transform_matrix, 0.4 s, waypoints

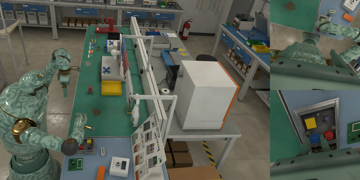R 422 -97 840, 1 0 -100, -2 -100 0, 33. L 346 -47 1254, 0 0 -100, 0 -100 0, 110. Base. Camera 554 -1221 2107, 15 80 -58, 99 -12 9
right matrix: 1.000 -0.016 0.006 0.422 -0.016 -1.000 0.003 -0.097 0.006 -0.003 -1.000 0.840; gripper: 0.033
left matrix: 1.000 0.001 -0.001 0.346 0.001 -1.000 0.003 -0.047 -0.001 -0.003 -1.000 1.254; gripper: 0.110
base: 0.000 0.000 0.000

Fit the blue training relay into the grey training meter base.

right matrix: 1.000 -0.016 0.004 0.420 -0.016 -1.000 0.004 -0.096 0.004 -0.004 -1.000 0.836; gripper: 0.028
left matrix: 1.000 0.002 -0.001 0.345 0.002 -1.000 -0.002 -0.048 -0.001 0.002 -1.000 1.255
